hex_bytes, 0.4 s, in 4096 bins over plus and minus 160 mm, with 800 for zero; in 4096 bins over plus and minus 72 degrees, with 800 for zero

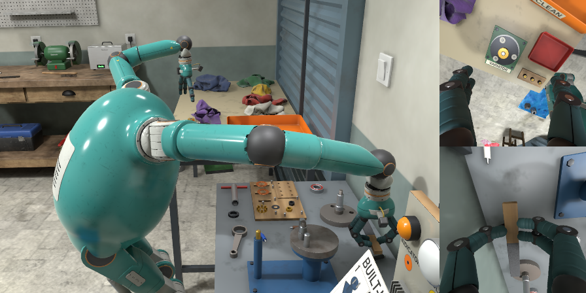R 389 641 852, 7 100 1, -99 6 8, 14, tips 0 -17 129, 12 14 130, -12 14 131. L -162 473 1776, 1 100 0, 38 -1 -93, 126, tips 0 75 145, 12 -74 147, -12 -74 147. Base. Camera 726, -1 38 92, 100 2 0

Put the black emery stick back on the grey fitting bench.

A6F8FEA3D7EB7FA7DCFFA800800800800800800800800800800800800800800800000800800800800800800800800800800800800
